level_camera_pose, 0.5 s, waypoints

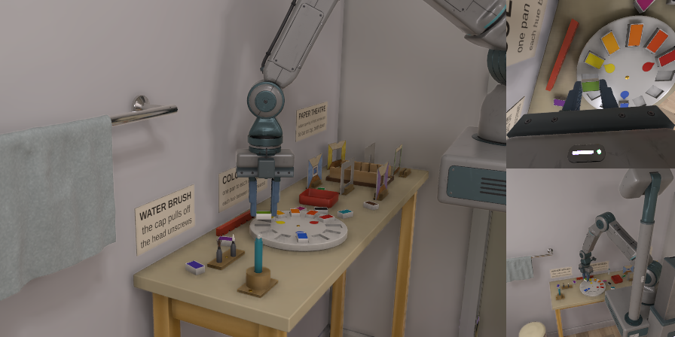R 25 350 1038, -1 100 0, 100 1 7, 30. Base. Camera 402, 0 25 97, 100 -1 0
R506588509499600500600501507030 B500500500

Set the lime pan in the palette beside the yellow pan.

R506589510499600500600501503027
